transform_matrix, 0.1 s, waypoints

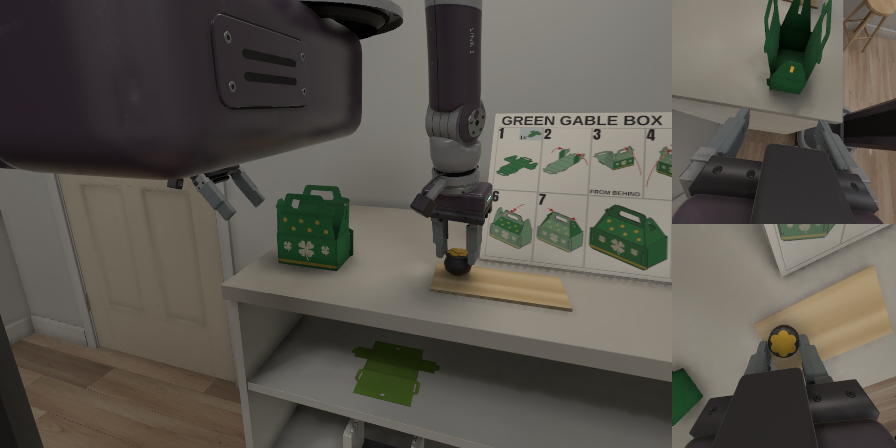R 425 -290 51, 26 -7 -96, -27 -96 0, 42. L 430 127 99, -1 -67 -74, -100 1 1, 94. Base. Camera -196 -304 290, 89 33 -30, 34 -94 -2
right matrix: 0.927 -0.270 0.258 0.425 -0.260 -0.963 -0.073 -0.290 0.269 0.000 -0.963 0.051; gripper: 0.042
left matrix: -0.002 -1.000 -0.012 0.430 -0.742 0.010 -0.671 0.127 0.671 0.008 -0.742 0.099; gripper: 0.094
base: 0.000 0.000 0.000

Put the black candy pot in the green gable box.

right matrix: 0.930 -0.260 0.262 0.420 -0.251 -0.966 -0.066 -0.275 0.270 -0.004 -0.963 0.120; gripper: 0.039
left matrix: -0.003 -1.000 -0.014 0.430 -0.747 0.011 -0.665 0.128 0.665 0.009 -0.747 0.099
base: 0.000 -0.001 0.001
